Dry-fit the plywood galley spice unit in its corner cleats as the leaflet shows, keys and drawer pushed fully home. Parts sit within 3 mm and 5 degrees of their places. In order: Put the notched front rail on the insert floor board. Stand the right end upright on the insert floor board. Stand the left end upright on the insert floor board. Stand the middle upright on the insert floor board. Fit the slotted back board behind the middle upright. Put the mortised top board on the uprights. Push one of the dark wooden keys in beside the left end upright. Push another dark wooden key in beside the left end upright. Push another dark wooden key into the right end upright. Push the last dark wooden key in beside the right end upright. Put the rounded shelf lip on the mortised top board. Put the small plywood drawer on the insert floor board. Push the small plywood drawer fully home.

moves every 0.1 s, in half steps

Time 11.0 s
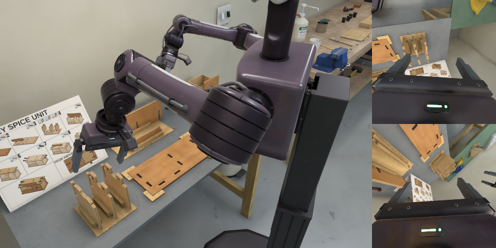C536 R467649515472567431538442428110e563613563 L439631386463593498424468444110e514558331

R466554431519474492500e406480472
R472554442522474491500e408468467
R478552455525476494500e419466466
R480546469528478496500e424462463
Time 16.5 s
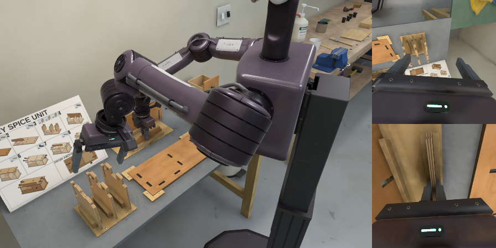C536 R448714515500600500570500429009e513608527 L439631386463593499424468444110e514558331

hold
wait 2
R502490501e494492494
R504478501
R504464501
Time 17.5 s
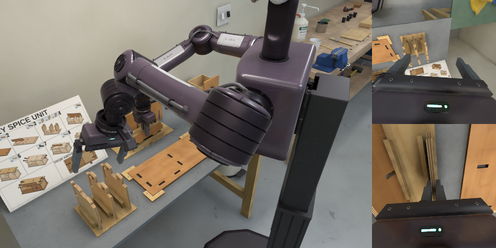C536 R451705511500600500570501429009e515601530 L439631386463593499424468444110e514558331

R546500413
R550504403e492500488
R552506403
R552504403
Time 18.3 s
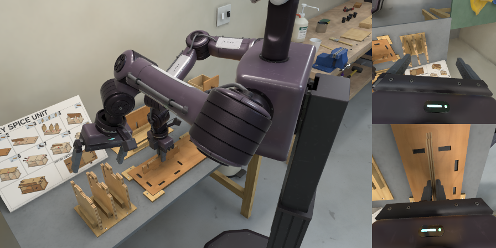C536 R471707471500600500570501428009e511604522 L439631386463593499424468444110e514558331

R546506417
R530510447
R514512479
R506508498498500499500
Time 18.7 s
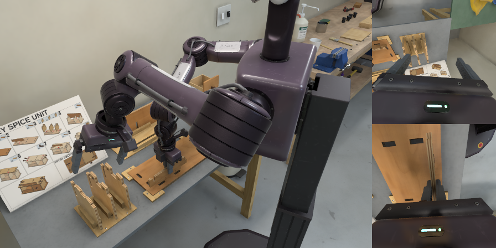C536 R478710456500600501570501429009e508608515 L439631385463593499424469444110e514557331

R502502501
hold
hold
hold
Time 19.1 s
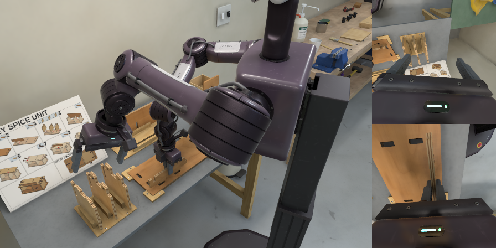C536 R478710456500600500570499429009e508608515 L439631386463593499424468444110e514557331

hold
hold
R501502502
R501506502
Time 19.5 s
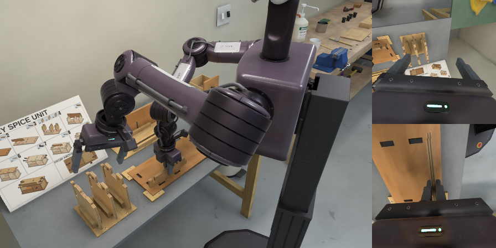C536 R478710456500600500570499429009e508608515 L439631386463593499424469444110e514557331

R502506501
R502506499501500502500
R502506499
R502506501
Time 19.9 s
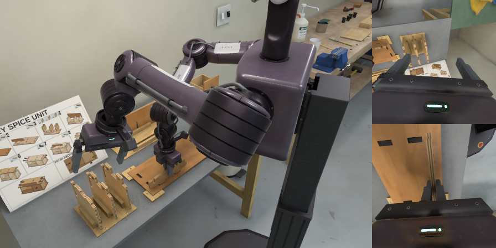C536 R478712456500600500570500429009e508609514 L439631386463593499424468444110e514557331

R502502501
hold
R504498499
R506498498
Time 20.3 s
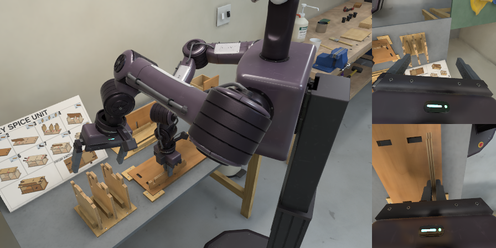C536 R478713455500600500570500429009e508609514 L439631386463593499424468444110e514557331

hold
hold
R501500502
R499500502
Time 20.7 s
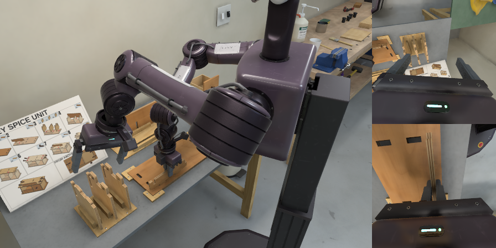C536 R478713455500600500570500429009e508610514 L439631386463593499424468444110e514557331

R499500502
R501500504
R503500503
R507502502
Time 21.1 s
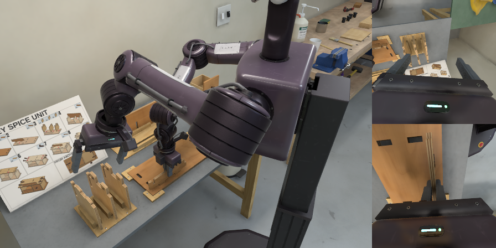C536 R478713456500600500570500429009e508610514 L439631386463593499424469444110e514557331

R509502501
R506502500
R504506501
R502512501
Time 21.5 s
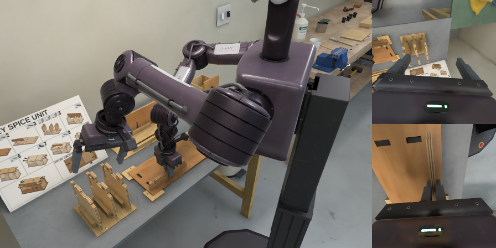C536 R478714456500600500570500429009e508610514 L439631386463593499424469444110e514557331

R502512501
R502508499
hold
hold
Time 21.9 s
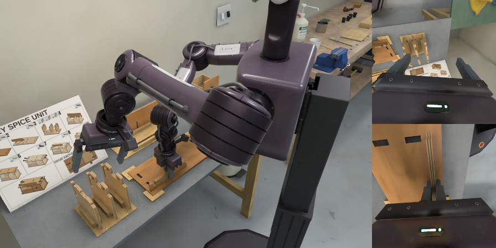C536 R478715456500600500570500429009e508611514 L440630386463593499424468444110e514557331

hold
R502498501
hold
hold
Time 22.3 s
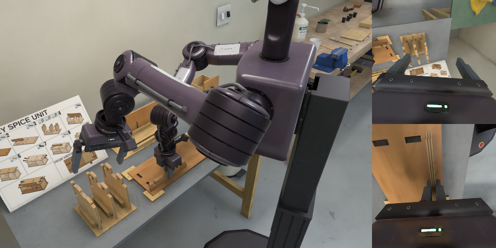C536 R478715456500600500570500429009e508611514 L439631386463593499424469444110e514558331

hold
R502500499500500500516
R502502501
hold
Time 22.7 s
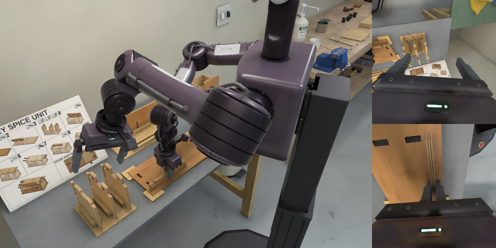C536 R478715456500600500570500429009e508611514 L439630386463593499424468444110e514557331

hold
R502502501
hold
hold
hold
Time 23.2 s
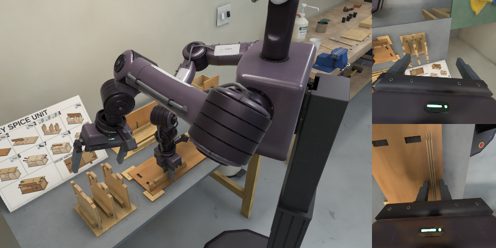C536 R478716456500600500570500429025e508612514 L439631386463593499424468444110e514557331

R502486501
R502474501
R504458501
R507446504
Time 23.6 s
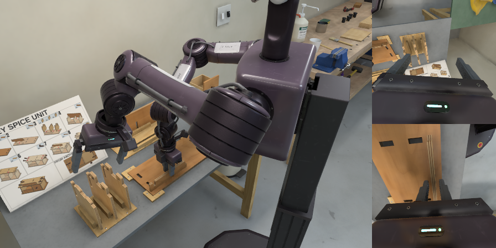C536 R479709456500600500570500429025e508609515 L439631386463593499424469444110e514557331

R510450520500498500500
R517464541500494500500
R524472566500492500500e524472558
R531474587500490500500e538468570
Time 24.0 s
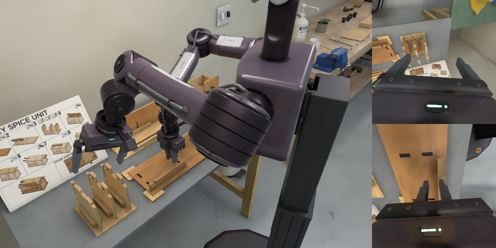C536 R482701467500600500573500432025e512602525 L439631386463593499424469444110e514558331

R535474594500488500500e549470577
R535474594500488500500e553472571 Le494498502
R534476592502488499500e556474566
R533476593500488500500e563474562
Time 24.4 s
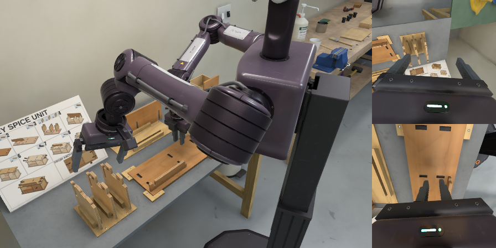C536 R489695488499600500580501439025e524596542 L439630386463593499424468444110e514557331

R534476592499488498500
R535474594500488500500
R535474594500488500500
R535474594502490499500
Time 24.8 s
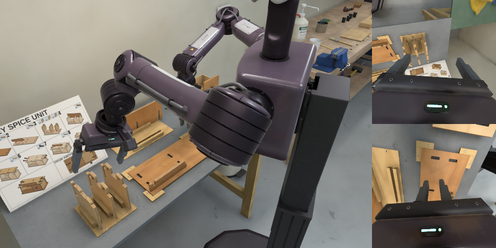C536 R496690509500600500585500447025e542591556 L439631386463593499424469444110e514558331

R534476592502490499500e577482533
R533476593500488500500e582484529
R533474593500488500500e583492525
R534474592502488499500e577498518
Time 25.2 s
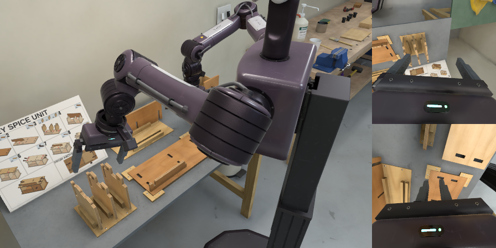C536 R503684530499600500589500455025e561588563 L439630386463593499424468444110e514558331

R535474594502488499500e575498513
R535476594500490500500
R533476593500490500500
R533474593502488499500
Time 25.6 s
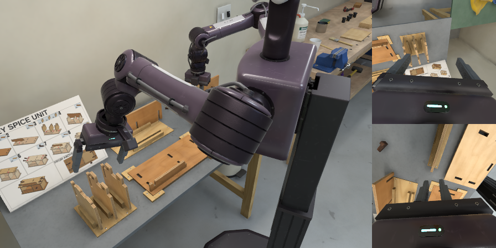C536 R510679551499600500593501463025e579589565 L440630386463593499424468444110e514558331

R532474591502488499500
R531474589500488500500
R530476583500488500500
R526480571502490499500e516496497
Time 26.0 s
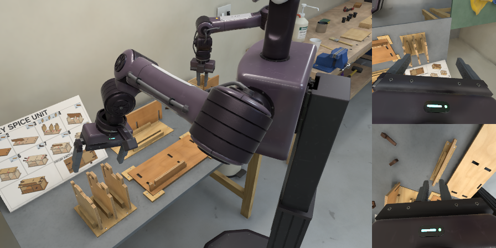C536 R516674568499600499596501470025e589592565 L440630386463593499424468444110e514558331

R520486550502494499500
R513490529
R508494512502498499500
hold
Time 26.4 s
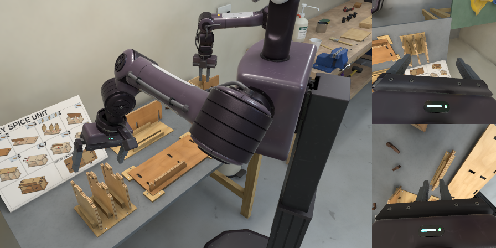C536 R519672576499600500597500474025e591592564 L440630386463593498424468444110e514558331

hold
hold
hold
R501500498
R499500496
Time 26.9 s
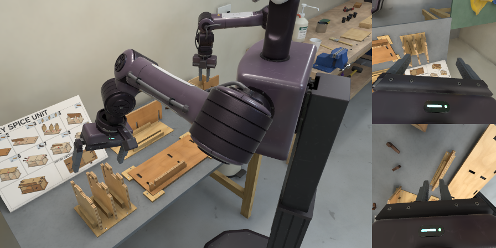C536 R519672576500600500597500474025e591591564 L440630386463593498424468444110e514558331

hold
hold
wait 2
L501500498
L501502496502504499500
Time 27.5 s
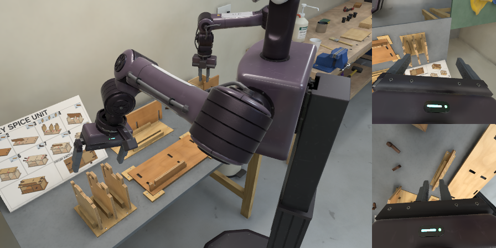C536 R519672576500600500597500474025e590591564 L439631386463593499423468444110e514558331

L500506492505508496500
L499510490507510496500
L500512492507512496500e494530481
L500516494507514496500e491538478
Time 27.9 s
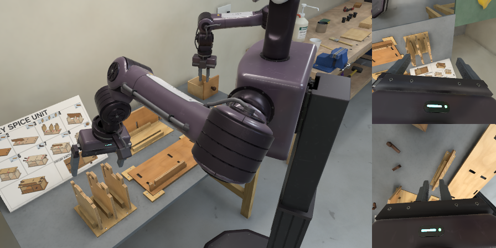C536 R519672576500600500597500474025e590591564 L439633385466594507418474449110e514563327

L499522496509518495500e491544478
L498526501511524495500e491550478
L499528509513530496500e487558477
L501532518513534496500e479564479
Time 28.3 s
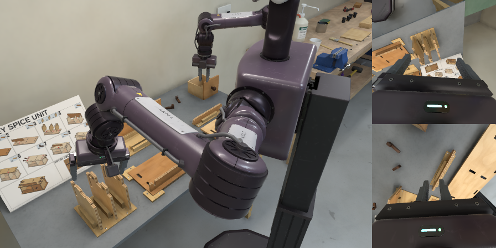C536 R519672576500600500597500474025e590591564 L438639386472594522408481465110e513574322

L502536527514538498500e473564487
L504540539515544500500e467568494
L503540551513550502500e458570498
L506540561513556502500e447570506
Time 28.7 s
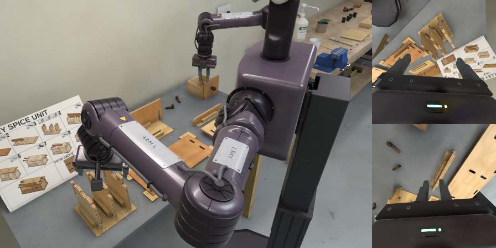C536 R519672576500600500597500474025e590591564 L438648396484590539401483498110e507589319

L509536570512560507500e442564516
L511534578512564511500e440552523
L515530581510566514500e435546533
Re496498499 L520526584509568514500e431538540
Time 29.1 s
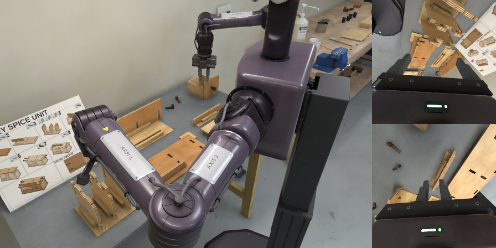C536 R519672576500600500597500474025e590591564 L441656414501586551414474544110e494601324

L520524584506572519500e429524547
L518518578503574524500e430508553
L521518569501572523500e434494556
L518516557499570523500e438486559
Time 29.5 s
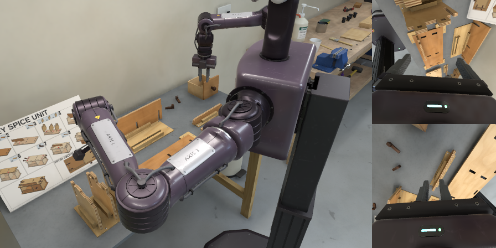C536 R519672576500600500597500474025e590592564 L444661431515587548457462582110e479603335

L514514546496570526500e445474561
L509512535492568528500e450464563
L501508523491564526500e459456558
L493506512489560524500e468448558
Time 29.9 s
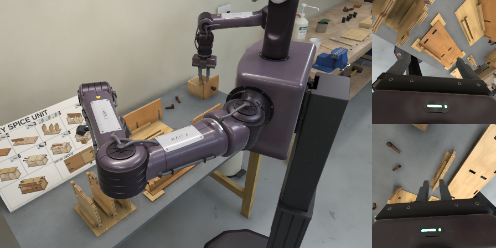C536 R519672576500600500597500474025e591591564 L445663438518593533511465593110e468595348

L486502502487554525500e475448556
L479498494484550524500e482448551
L475494487484546522500e488448550
L473490481485540519500e495450544
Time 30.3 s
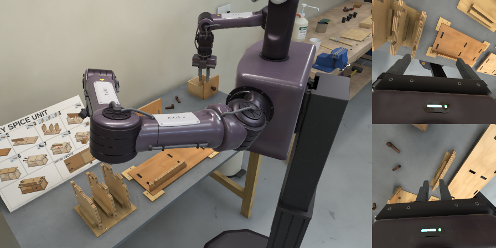C536 R519672576500600500597500474025e591592564 L440663437511598516550481584110e464584359

L473488479484534517500e499454536
L473488479486528515500e500460535
L475486479487522512500e503464530
L480486481490518509500e503472524
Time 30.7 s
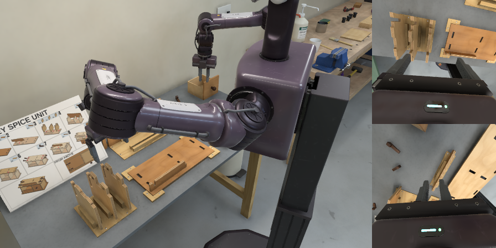C536 R519672576500600500597500474025e591592564 L433660433503600504568495573110e465574365

L485488484492514507500e501480518
L490492488495508506500e500488515
L496496493497504503500
hold
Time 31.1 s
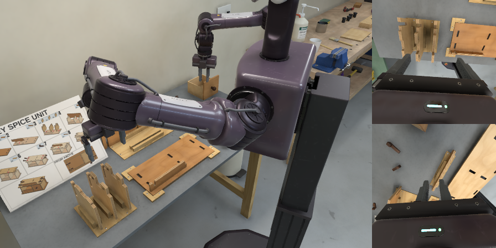C536 R519672576500600500597500474025e591592564 L431659431500600500572500569110e466571367

hold
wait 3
L501500496
hold
hold
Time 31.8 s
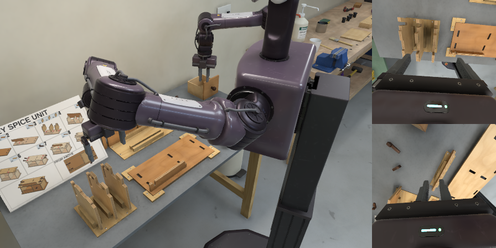C536 R519672576500600500597500474025e591592564 L431659431500600500572500569110e466571367

hold
L501516498502500499460
L499536498502500499460
L499558498500500500460
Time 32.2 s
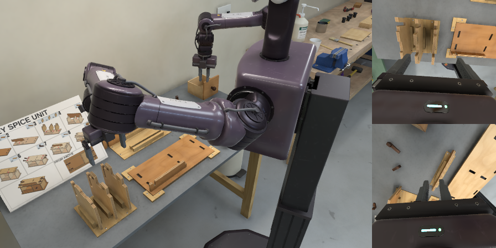C536 R519672576500600500597500474025e591592564 L431665431500600500572499569110e465573367

L499570498
L501560498
L501536498501498502460
L501516498501498502460
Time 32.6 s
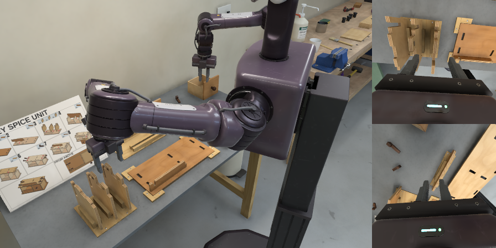C536 R519672576500600500597500474025e591592564 L431676431500600500571500570070e462578369

L503502497502500499462
L501498498
hold
hold
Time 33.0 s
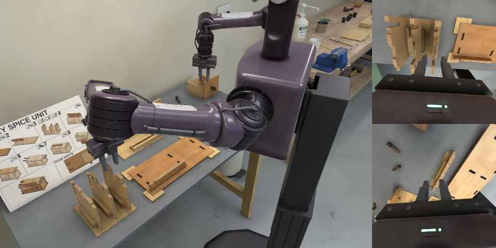C536 R519672576500600500597500474025e591592564 L431676431500600500572499570032e462579369

hold
L501508498
L503518497
L503534497
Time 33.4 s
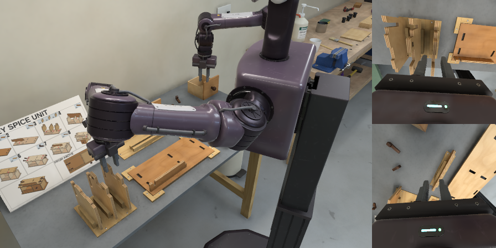C536 R519672576500600500597500474025e591592564 L431679431500600501572499570032e462580369

L501548498e487534512
L499556498e487538512
L499558498501500502500
L501550498
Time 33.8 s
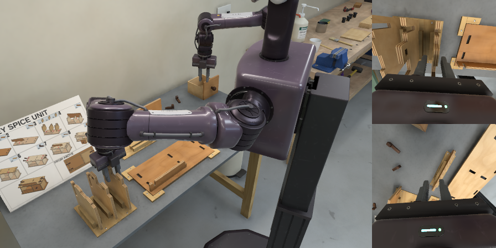C536 R519672576500600500597500474025e591592564 L431692431500600500572500570032e459587371

L504540499500500500468
L503528497
L501516498
hold
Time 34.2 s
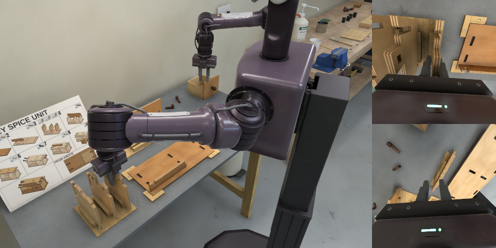C536 R519672576500600500597500474025e591592564 L431697431500600500572500570009e458590372

hold
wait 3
L501492498
L501482498
L501466498
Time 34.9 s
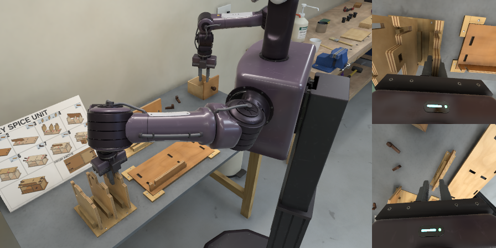C536 R519672576500600500597500474025e591592564 L431696431500600500572500570009e458589372

L503454497
L504454499
L507460504
L529466525
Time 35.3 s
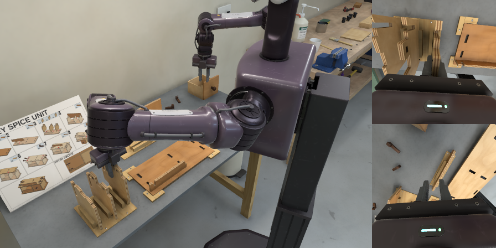C536 R519672576500600500597500474025e591592564 L431686432500600500572500570009e460585370

L552472547
L565478562
L571482568e493486552
L575490567
